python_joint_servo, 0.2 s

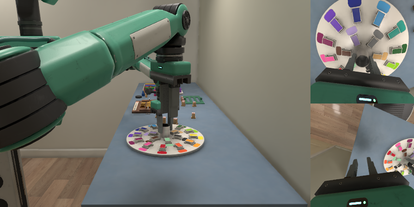R joints 138 88 -117 126 -76 106 31, 389 -442 225, -1 0 -100, -14 99 0, 29. L joints 90 2 -98 90 90 -82 -166, 508 -126 49, 0 0 -100, 96 27 0, 39. Torso joints 571. Base. Camera 172 -949 387, 33 91 -25, 94 -34 -1
right.servo_j([2.406, 1.531, -2.042, 2.190, -1.329, 1.848, 0.543])
right.gripper.move(0.029)
left.servo_j([1.572, 0.030, -1.707, 1.564, 1.568, -1.430, -2.905])
left.gripper.move(0.039)
torso.move(0.571)
base.move(0.000, 0.000, 0.000)

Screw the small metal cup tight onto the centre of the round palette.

left.servo_j([1.573, 0.032, -1.707, 1.565, 1.569, -1.431, -2.901])
left.gripper.move(0.054)
